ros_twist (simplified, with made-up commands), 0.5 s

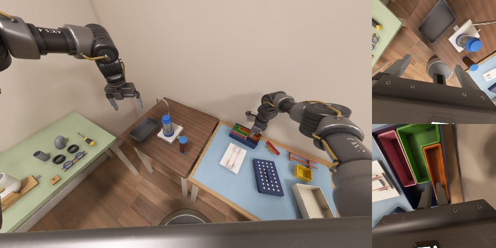R 605 -460 46, 0 0 -100, 78 -63 0, 14. L 601 261 310, 0 0 -100, 0 -100 0, 110. Base. Camera 129 -3 714, 66 -2 -75, -4 -100 0

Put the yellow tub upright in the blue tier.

right_twist: {linear: {x: -0.092, y: -0.071, z: 0.076}, angular: {x: 0.01, y: 0.01, z: 0.04}}
right_gripper: {position: 0.033}
left_twist: {linear: {x: 0.000, y: 0.000, z: 0.000}, angular: {x: 0.00, y: 0.00, z: 0.00}}
left_gripper: {position: 0.110}
cmd_vel: {linear: {x: 0.000, y: 0.000}, angular: {z: 0.000}}
